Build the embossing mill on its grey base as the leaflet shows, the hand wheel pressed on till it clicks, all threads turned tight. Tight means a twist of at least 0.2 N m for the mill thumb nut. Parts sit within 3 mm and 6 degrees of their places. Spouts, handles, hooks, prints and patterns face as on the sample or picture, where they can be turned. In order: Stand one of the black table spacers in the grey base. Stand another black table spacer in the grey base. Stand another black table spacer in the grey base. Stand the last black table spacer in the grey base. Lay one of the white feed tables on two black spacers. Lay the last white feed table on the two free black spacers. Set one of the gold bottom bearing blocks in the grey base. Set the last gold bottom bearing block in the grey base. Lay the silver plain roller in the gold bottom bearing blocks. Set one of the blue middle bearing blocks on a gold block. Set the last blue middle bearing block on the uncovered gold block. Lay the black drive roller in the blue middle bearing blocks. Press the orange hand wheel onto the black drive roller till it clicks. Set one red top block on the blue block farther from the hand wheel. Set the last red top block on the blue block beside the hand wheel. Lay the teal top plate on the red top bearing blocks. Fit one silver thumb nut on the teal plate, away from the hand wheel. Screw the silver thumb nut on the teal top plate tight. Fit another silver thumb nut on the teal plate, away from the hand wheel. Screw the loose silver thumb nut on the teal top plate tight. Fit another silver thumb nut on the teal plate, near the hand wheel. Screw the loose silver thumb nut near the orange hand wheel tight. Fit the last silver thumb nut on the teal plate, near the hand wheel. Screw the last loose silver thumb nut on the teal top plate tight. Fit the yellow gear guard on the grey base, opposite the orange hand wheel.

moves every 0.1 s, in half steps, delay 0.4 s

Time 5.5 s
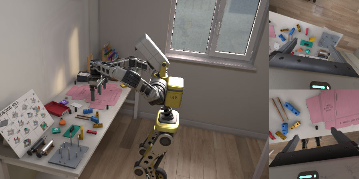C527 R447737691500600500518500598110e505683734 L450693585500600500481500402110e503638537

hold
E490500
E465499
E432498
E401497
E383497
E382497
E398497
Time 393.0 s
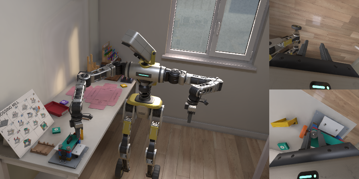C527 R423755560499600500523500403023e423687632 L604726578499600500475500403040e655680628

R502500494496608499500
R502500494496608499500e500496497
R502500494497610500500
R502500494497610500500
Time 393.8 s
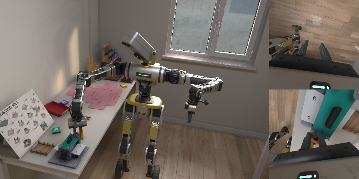C527 R423755561499600501403500476023e423687631 L604725578499600500476500403040e655680628

R497500493497610500500
R497500493497608500500e501496498
R497500493497608500500
R496500495497610500500
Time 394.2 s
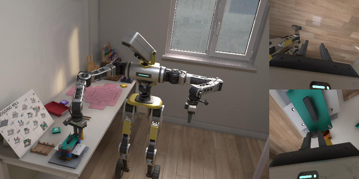C527 R423755561500600501423499564023e423687631 L604725578499600500476500403040e655680628

R496500495497610500500
R496500495499610502500e501494498
R497500498499610502500
R497500498499608502500
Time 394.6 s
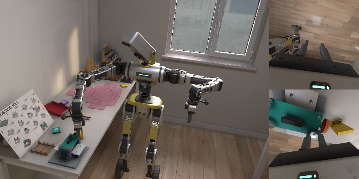C527 R423755561500600501495499600023e423687631 L604726578499600500475500403040e655680628

R497500498499608502500
R497500498499602502510e500496500
R498500499499564502500
hold
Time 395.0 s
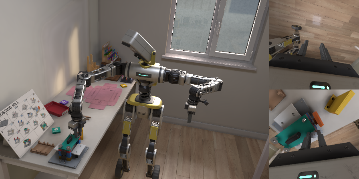C527 R423755560501600500570499571023e423687631 L604726578499600500476500403040e655680628

hold
R500500500500492500500
R500500500500454500500
R500500500500412500500
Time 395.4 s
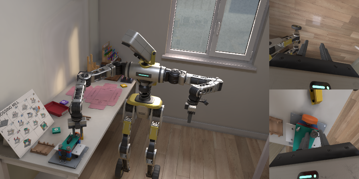C527 R423755560500600499596500530033e423686631 L604726578499600500476500403040e655680628

R500500500500394500500
R500500500500392500500e500496500
R499500502500392503500
R500500500500392503500
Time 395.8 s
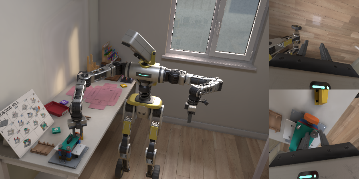C527 R423755560500600499580500560033e423687631 L604726578499600500475500403040e655680628

R500500500502392501500
R500500500501390498500e501498498
R500500500500390500500
R500500500500392500500
